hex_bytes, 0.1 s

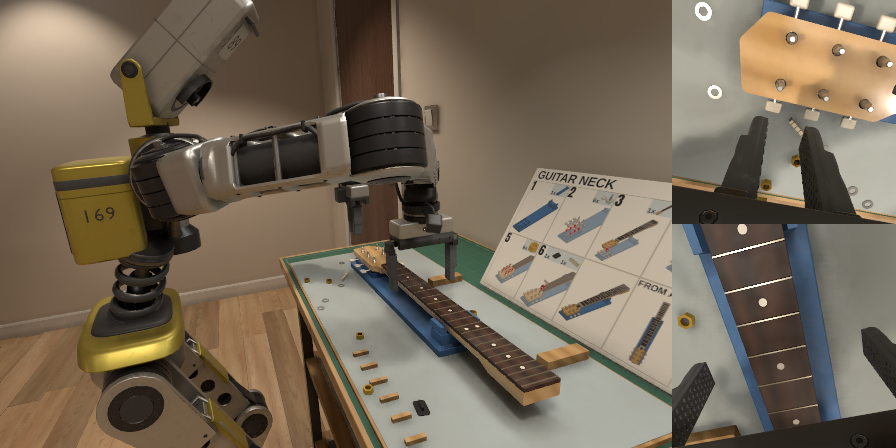R 145 306 693, 0 100 -1, -96 0 -27, 110. L 31 273 970, 0 100 0, 29 0 -96, 25. Base. Camera 402, -2 26 97, 100 8 0

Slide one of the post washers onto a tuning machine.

8EA87B7928047FF79D0007A571A872800800800C57800800800
